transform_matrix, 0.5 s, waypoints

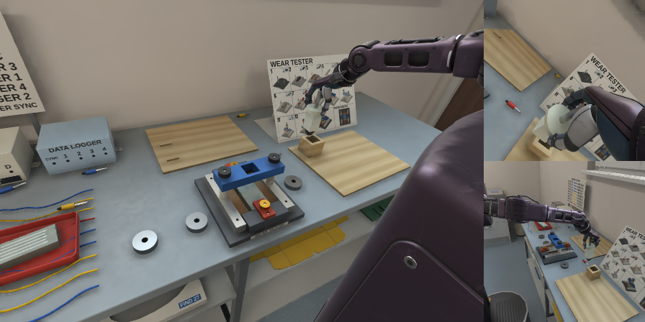R 599 -379 195, 0 0 -100, 100 4 0, 48, tips 13 9 105, 20 70 105, 5 70 105, -8 34 48, -18 34 44. Base. Camera 82 154 514, 69 -39 -61, -44 -90 7
matrix: -0.044 0.999 -0.001 0.599 0.999 0.044 -0.004 -0.379 -0.003 -0.001 -1.000 0.195; gripper: 0.048; thumb: 0.013 0.009 0.105; index: 0.020 0.070 0.105; middle: 0.005 0.070 0.105; ring: -0.008 0.034 0.048; little: -0.018 0.034 0.044
base: 0.000 0.000 0.000

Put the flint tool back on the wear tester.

matrix: -0.035 0.999 -0.006 0.527 0.999 0.035 0.000 -0.183 0.000 -0.006 -1.000 0.233; gripper: 0.034; thumb: 0.017 0.051 0.090; index: 0.018 0.048 0.100; middle: 0.005 0.049 0.099; little: -0.018 0.033 0.044
base: 0.000 0.000 -0.001
